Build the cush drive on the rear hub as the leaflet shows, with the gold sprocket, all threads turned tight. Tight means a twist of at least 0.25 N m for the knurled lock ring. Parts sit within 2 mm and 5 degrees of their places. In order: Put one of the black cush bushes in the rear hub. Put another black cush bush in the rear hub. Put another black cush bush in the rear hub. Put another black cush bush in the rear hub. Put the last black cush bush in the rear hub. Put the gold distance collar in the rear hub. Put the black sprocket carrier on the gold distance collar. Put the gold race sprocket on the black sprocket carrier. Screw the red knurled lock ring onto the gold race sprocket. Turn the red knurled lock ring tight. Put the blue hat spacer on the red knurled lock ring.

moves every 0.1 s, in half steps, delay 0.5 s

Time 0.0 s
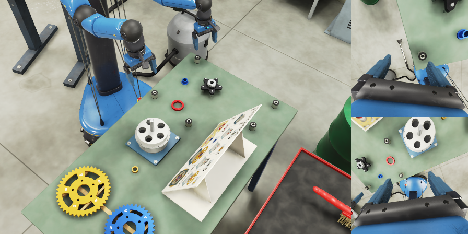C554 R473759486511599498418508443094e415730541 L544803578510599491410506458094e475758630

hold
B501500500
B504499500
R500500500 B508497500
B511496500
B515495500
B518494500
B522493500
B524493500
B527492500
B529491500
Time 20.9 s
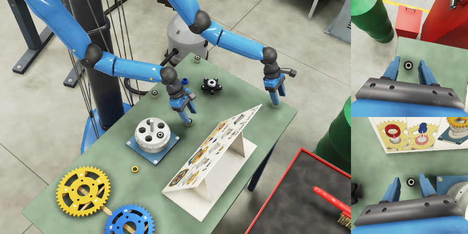C554 R522810473542587475449500414050e420749506 L623810496537588470437500422050e530739544

R501524498
R500514500
hold
hold
R499500502500500500460
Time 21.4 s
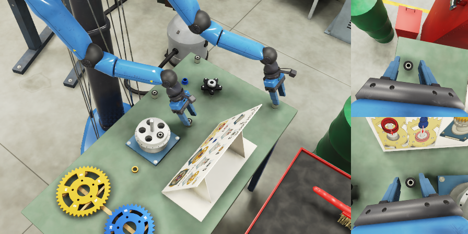C554 R522815472542587475449500414050e421749506 L623810496537588470437500422050e530739543

R500500500500500500460
R500498500500500500460
hold
R498500499500500500460
R498500499500500500470
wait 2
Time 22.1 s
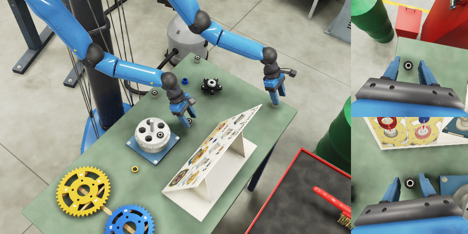C554 R522818472542587475449500414050e422749506 L623810496537588470437500422050e530739543

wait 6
R497478501500502500500
R495454502500504500500
R484440505500506500500
R469436506502510501500
R452438506502512501500
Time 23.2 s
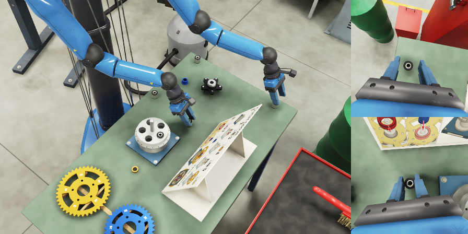C554 R522818472542587475448500414028e421749506 L623810496537588470437500422050e530739543

R439440504500512500500
R427446497501514498500
R421450492500518500500
R419456482500520500500
R419460473500522500500
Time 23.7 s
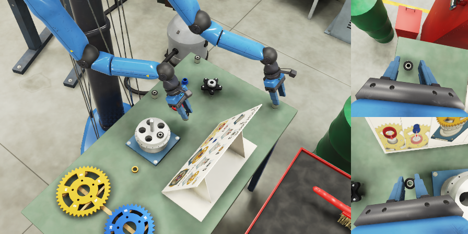C554 R517804473540588473443501418028e416751508 L624811496537588470437500422050e530739543

R420468462499524502500
R424476455499526502500
R438492455499522502500
R454510462499518502500
R473526474499512502500
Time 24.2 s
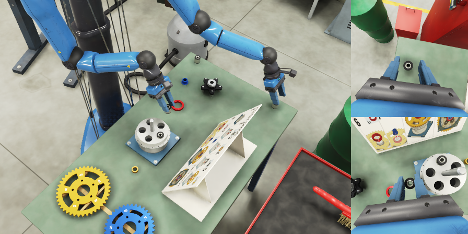C554 R496790471537587468432502427028e401756511 L623810496537588470437500422050e530739543

R488534489
R497526496
R500512500
R500504500
hold
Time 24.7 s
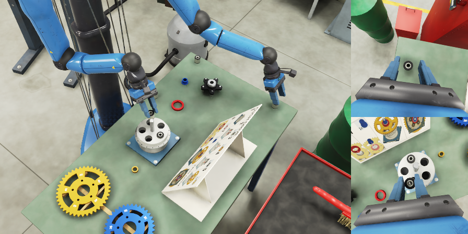C554 R480788460529588461419501442028e392758512 L623810496537588470437500422050e530739543

hold
R499502502498500499500
R501506503
R501510503
R500512500
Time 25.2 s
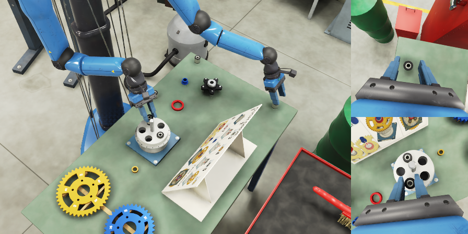C554 R479793459528588460418500443028e390758512 L623810496537588470437500422050e530739543

R500518500
R499522502 L500502500
R499518502 L499516502498500499500
R500514500 L497530501
R500510500 L497532501
R500506500 L500524500
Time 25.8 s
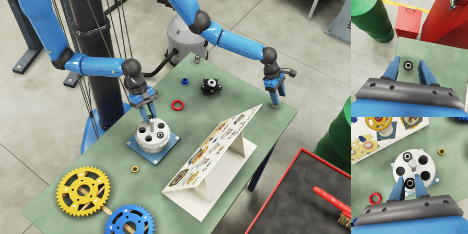C554 R479795460528587460418500443028e390758513 L623810496537588470437500422050e530739543

L500514500
hold
hold
hold
R500502500500500500510 L500498500500500500460
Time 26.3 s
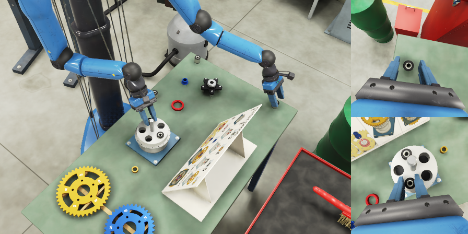C554 R479800460528587460418500443028e389758513 L623816496538587469437500422050e531738543

R500502500500500500507 L500498500500500500460
L500500500500500500460
hold
hold
L500498500500500500460
hold
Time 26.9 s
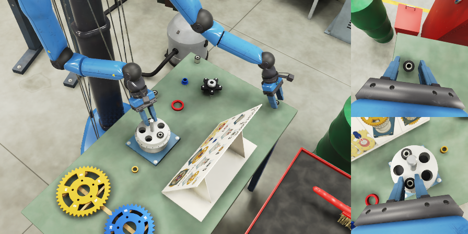C554 R479800460528587460418500443028e389758513 L623817496538587469437500422050e532737543

hold
hold
hold
hold
hold
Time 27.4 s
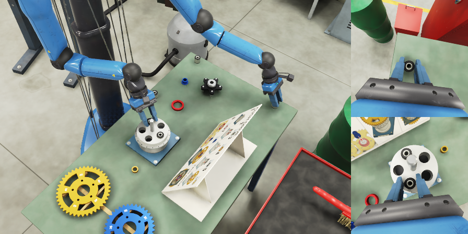C554 R479800460528587460418500443035e389758513 L623818496538587469437500422028e532737543

R497480501 L497482501500502500500
R497460501502502501525 L492464498500504500500
R489450503502504501500 L480458494501508498500
R479454505503506499500 L464458490503512499500
R464466508503506499500 L443458483502518501500
R450478512502506501500 L425458476500522500500
R437494516501504503500 L409460472500524500500
R427508518503504504500 L401464470502526501500
R416520521502504505500 L395470467502528501500
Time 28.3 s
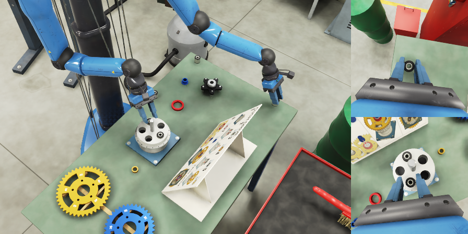C554 R478793460527588460417500444035e390758513 L621812496537587468435500424028e528740544

R411528523502504505500 L393474466500530500500
R410532525501504507500 L393476468499532502500
R414532522501504507500 L393478468499532502500
R432524518 L393480466499532502500
R453516511501502503500 L392482465501532503500
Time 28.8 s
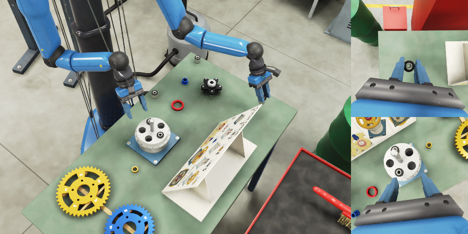C554 R464789464525589461415501448060e379759517 L600800490530588463421502439028e511750548

R477508506501502503500 L392484465501534503500
L392484465500536500500
L392486465499538502500
L392486465499538502500
L392486465499538502500
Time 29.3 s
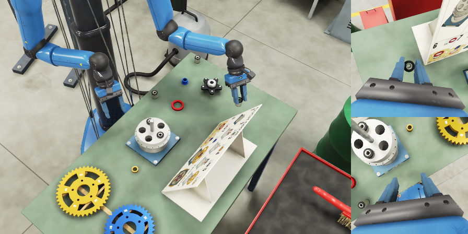C554 R441797469519590461413497450060e359755527 L571794481519588456407502464028e496756552

L393486468499538502500
L393488468499540502500
R500500500 L395490467499540502500
L398492466499538502500
L397494468499538502500
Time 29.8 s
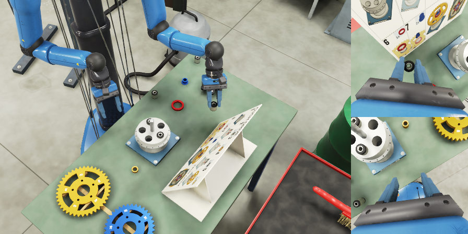C554 R438798470517591461413496451060e357755528 L542789472503588453400502496028e486758555

L399496469499538502500
L403502469499536502500
L418508475498530504500
L438516481498522504500
L464526487501512503500
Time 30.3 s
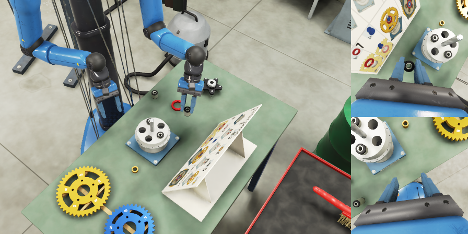C554 R438798470517591461413496451060e357755528 L513786463486588455405501532028e483758556

L483530493
L494522499500502500500
L499512502
hold
L500500500
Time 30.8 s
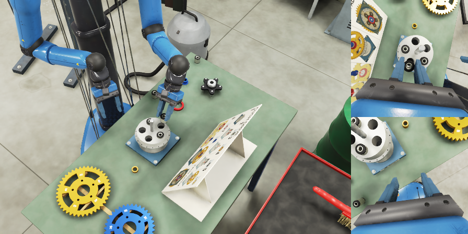C554 R438798470517591461413496451060e357755528 L490788456472587460419500558028e481758552

hold
hold
L502504501
L502508501
L502512501
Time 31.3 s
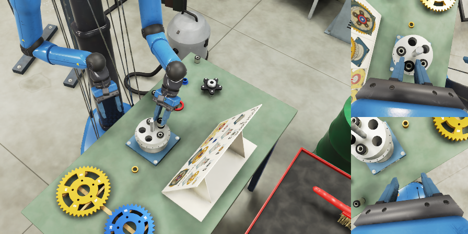C554 R438798470517591461413496451060e357755528 L488793455471587461420500560028e481758553

L500514500
L500516500
L500520500
L500520500
L500516500
L500510500
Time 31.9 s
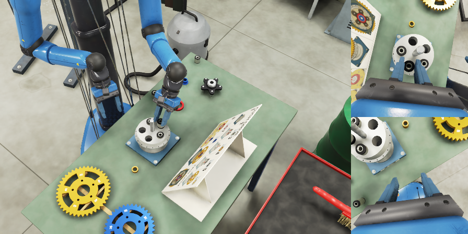C554 R438798470517591461413496451060e357755528 L488794455471587461420500560028e481758553

L500506500
hold
hold
L500500500500500500510
L500500500500500500507
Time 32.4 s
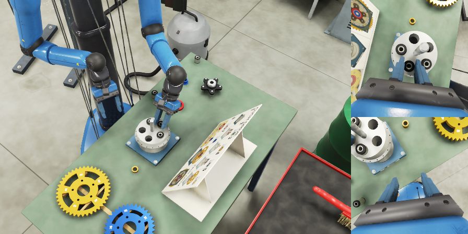C554 R438798470517591461413496451060e357755528 L488799455471587461420500560028e481758553

hold
hold
L500498500
L500480500
L504460502500500500515
L513454509499496497500
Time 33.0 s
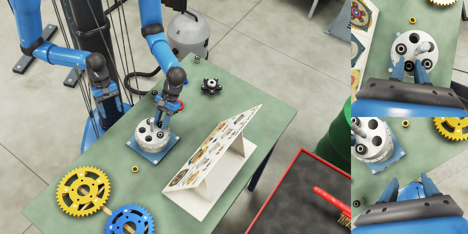C554 R438798470517591461413496451060e357755528 L488800455471587461420500560028e481758554

L523460517499492497500
L538474527501484498500
L551488536503478499500
L563502543502472501500
L569514548504466502500
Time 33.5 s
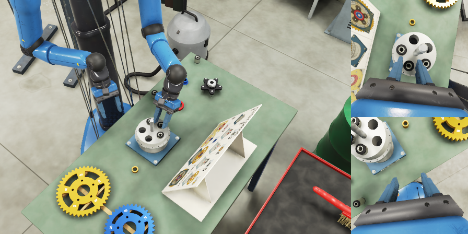C554 R438798470517591461413496451060e357755528 L488796455471587461420500560035e481758553

L571522549504462502500
L569526548503462499500
L569530548503462499500
L569530548502462501500
L569530548502462501500
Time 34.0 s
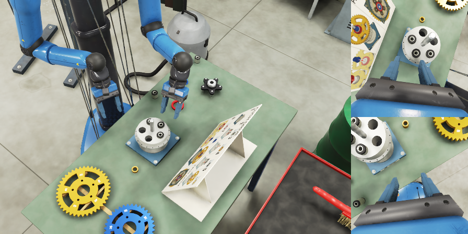C554 R438798470517591461413496451060e357755528 L500790463479588457411500545050e480759559

L569532548503462499500
L569534548503462499500
L569530546502464501500
L555524538503472499500
L540518528503480499500
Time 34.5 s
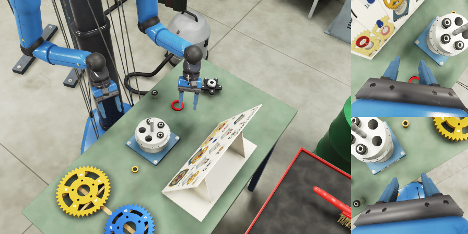C554 R438798470517591461413496451060e357755528 L517797476492589455401498515050e476759567

L519510515501488498500
hold
hold
hold
hold
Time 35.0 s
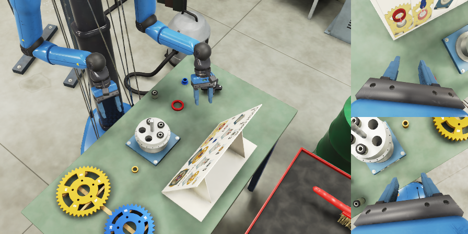C554 R438798470517591461413496451060e357755528 L537805489507590456402497478050e473759568

B500496503
B500490508
B500483514
B500476519
B499469524
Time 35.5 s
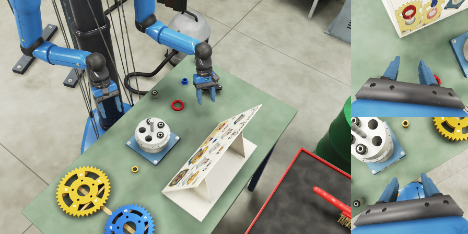C554 R438798470517591461413496451060e357755528 L540807491510590457404498473050e473759569

B499463529
L498498499 B500458533
B501453537
B501449540
B501447542
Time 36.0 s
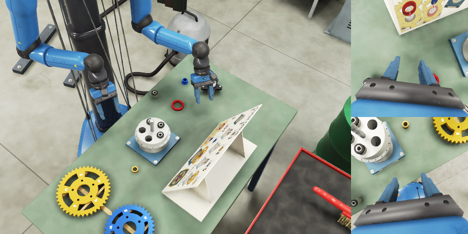C554 R436798468519591462415495448060e352755523 L537807493512590457405498470050e467759568

B501445544
B501443546
B500443546
B500444545
B501445543
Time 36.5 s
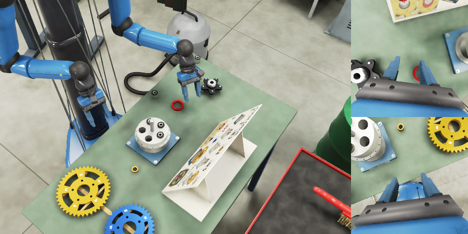C554 R426798459524590465422496437060e336755502 L523807497517590459410498457050e444759562

B501447542
B500451539
B500455536
L502500501499500502500 B500460532
B500465528
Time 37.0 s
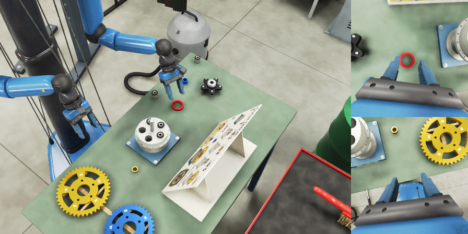C554 R416798446530590469434496425060e320755474 L505807500524590463418498443050e416759551

B500471523
B500478518
B500485512
B500492506
hold
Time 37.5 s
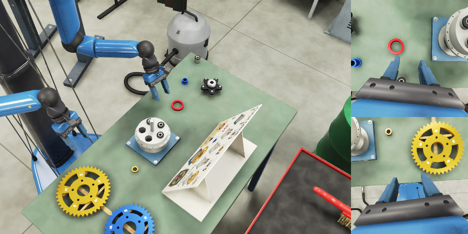C554 R410798433534591474446496416060e311755447 L490807499529590467427498431050e395759537

hold
L500500525504498505500
L499498545511494508500
L499500556515490510500
L499506558516490513500
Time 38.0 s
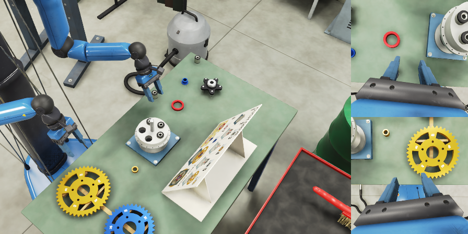C554 R408798428535591476451496413060e308755436 L484807498531590468432498427050e387759531

L498516542510494510500
L500524521506498506500
L501520507503498504500
L499510502
hold
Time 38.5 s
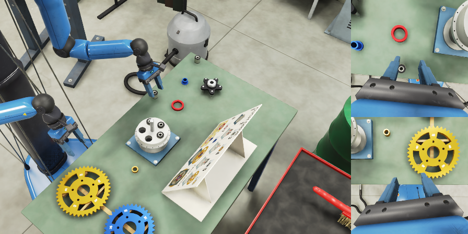C554 R408798429535591476451496413060e308755436 L484807507527593475435499424050e389759530

hold
hold
L501500498
L501504498
L499518497
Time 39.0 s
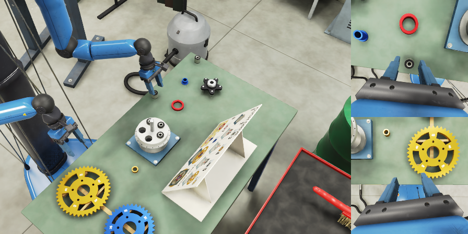C554 R408798429535591476451496413060e308755436 L484811513522596481437499422050e391759530

L497530496501502498500
L499530497
L498524499
L500514500
hold
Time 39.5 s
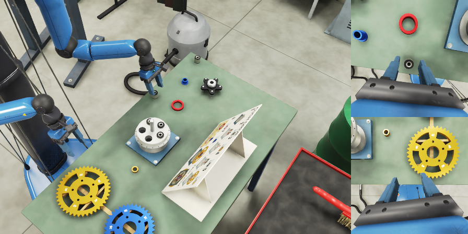C554 R408798428535591476451496413060e308755436 L484812513522596481437499422050e391759530

hold
L499498502500500500460
L497500501500500500460
L498500499500500500460
hold
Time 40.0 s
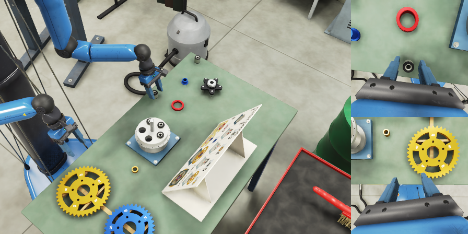C554 R408798428535591476451496413060e308755436 L483818512523596482437500423050e390759530

L500498500500500500460
hold
hold
L500500500
hold
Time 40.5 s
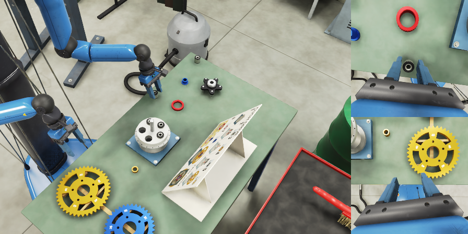C554 R408798428535591476451496413060e308755436 L483818512523596482437500423033e390759530

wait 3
L501478498500502500500
L499456493500506500500
L496442478500514500500
L496438461502520501500
L492442446502526501500
L486448436500528500500
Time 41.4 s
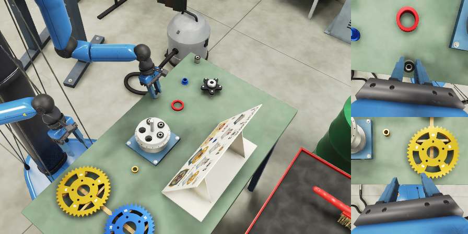C554 R408798428535591476451496413060e308755436 L483818512523596482437500423029e390759530

L481454433500530500500
L476460435500530500500
L469466436499530502500
L461468434499532502500
L453470432498534499500
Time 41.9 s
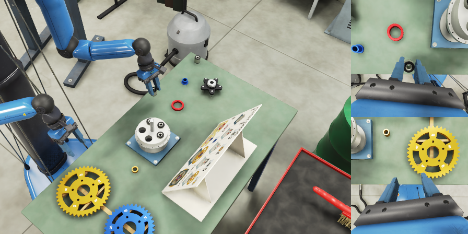C554 R408798428535591476451496413060e308755436 L482802503520596479424501435029e393759530

L447470429498536499500
L443472429499538502500
L445474430499538502500
L454478437499532502500
L467482444499526502500
